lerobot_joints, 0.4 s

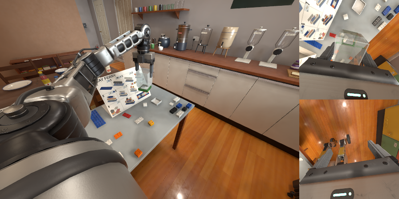R joints 103 78 -97 143 -84 91 -116, 271 -260 260, 0 0 -100, 0 -100 0, 110. L joints 88 63 -66 69 -99 110 26, 476 480 334, 0 0 -100, 38 -92 1, 76. Torso joints 473. Base. Head 45 38. Camera 101 61 579, 56 56 -61, 71 -71 0
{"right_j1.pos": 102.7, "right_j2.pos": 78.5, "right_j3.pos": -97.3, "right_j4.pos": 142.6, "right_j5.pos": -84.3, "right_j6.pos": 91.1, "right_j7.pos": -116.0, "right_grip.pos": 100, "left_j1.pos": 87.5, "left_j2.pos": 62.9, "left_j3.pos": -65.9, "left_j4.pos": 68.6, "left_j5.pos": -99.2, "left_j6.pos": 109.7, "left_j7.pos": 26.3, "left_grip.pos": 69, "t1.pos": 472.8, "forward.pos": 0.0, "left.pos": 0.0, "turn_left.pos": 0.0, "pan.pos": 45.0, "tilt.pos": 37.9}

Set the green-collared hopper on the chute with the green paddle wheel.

{"right_j1.pos": 102.8, "right_j2.pos": 78.7, "right_j3.pos": -97.2, "right_j4.pos": 142.9, "right_j5.pos": -84.3, "right_j6.pos": 91.2, "right_j7.pos": -115.9, "right_grip.pos": 100, "left_j1.pos": 87.5, "left_j2.pos": 63.0, "left_j3.pos": -65.9, "left_j4.pos": 68.8, "left_j5.pos": -99.1, "left_j6.pos": 109.7, "left_j7.pos": 26.4, "left_grip.pos": 60, "t1.pos": 472.8, "forward.pos": -25.4, "left.pos": 0.0, "turn_left.pos": 0.0, "pan.pos": 45.0, "tilt.pos": 37.9}
